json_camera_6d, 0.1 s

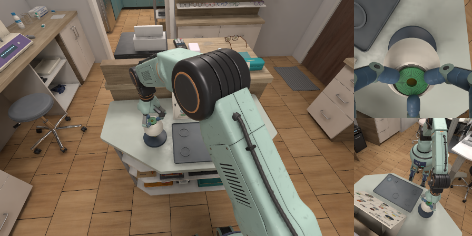R -118 14 753, 1 65 76, -98 17 -13, 35, tips 0 -27 133, 21 12 133, -21 13 133. Base. Camera 718, 0 -65 -76
{"arm": {"position": [-0.118, 0.014, 0.753], "rotation": [0.215, 0.738, -0.640, -0.977, 0.167, -0.135], "gripper": 0.035, "thumb": [0.000, -0.027, 0.133], "index": [0.021, 0.012, 0.133], "middle": [-0.021, 0.013, 0.133]}, "base": [0.000, 0.000, 0.000]}

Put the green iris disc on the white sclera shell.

{"arm": {"position": [-0.118, 0.014, 0.753], "rotation": [0.214, 0.738, -0.640, -0.977, 0.167, -0.135], "gripper": 0.020, "thumb": [0.000, -0.025, 0.132], "index": [0.017, 0.010, 0.131], "middle": [-0.018, 0.011, 0.131]}, "base": [0.000, 0.000, 0.000]}
